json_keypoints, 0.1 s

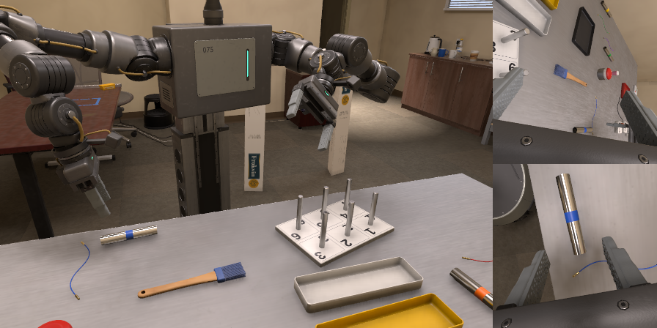R 408 -461 106, 5 25 -97, 98 -20 0, 60. L 570 -30 246, 52 -69 -51, -18 -67 72, 110. Base. Camera 1117 -521 492, -78 47 -42, 52 86 0
{"right": {"points": [401.5, -491.1, 221.7, 368.6, -453.2, 105.5, 447.2, -468.9, 105.8]}, "left": {"points": [508.1, 52.7, 306.5, 558.4, -73.3, 292.5, 581.7, 13.4, 198.5]}, "base": [0.0, 0.0, 0.000]}

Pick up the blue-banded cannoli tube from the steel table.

{"right": {"points": [401.3, -489.8, 214.5, 368.4, -452.0, 98.3, 447.0, -467.8, 98.6]}, "left": {"points": [508.2, 53.0, 306.8, 558.5, -73.1, 292.8, 581.8, 13.7, 198.8]}}
